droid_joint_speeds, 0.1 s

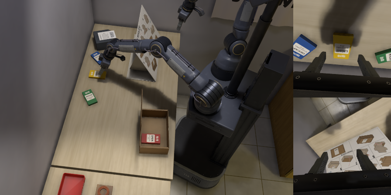R joints -31 6 -19 110 -22 63 21, 399 -200 318, 14 0 -99, 0 100 0, 70. L joints -17 79 -37 43 5 44 31, 740 169 78, 35 16 -92, -40 92 0, 78. Torso joints 553. Base. Camera -21 1143 1485, 24 -53 -81, -88 -48 6

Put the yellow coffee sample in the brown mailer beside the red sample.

[0.00, 0.00, 0.00, 0.00, 0.00, 0.00, 0.00, 0.37, 0.09, 0.08, 0.04, -0.15, 0.02, 0.05, -0.02, 0.29, -0.001, 0.000, 0.000, 0.00]
